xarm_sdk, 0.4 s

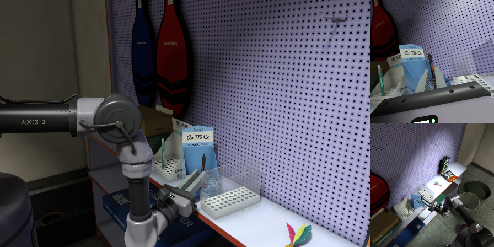R 633 -69 76, 92 25 28, 27 -96 0, 17. Camera 101 -716 483, 57 77 -27, 80 -59 0
arm.set_servo_cartesian([632.6, -68.6, 76.2, -0.6, -73.5, -164.1])
arm.set_gripper_position(133)

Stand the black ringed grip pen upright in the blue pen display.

arm.set_servo_cartesian([595.1, -79.1, 91.6, -0.6, -73.5, -164.0])
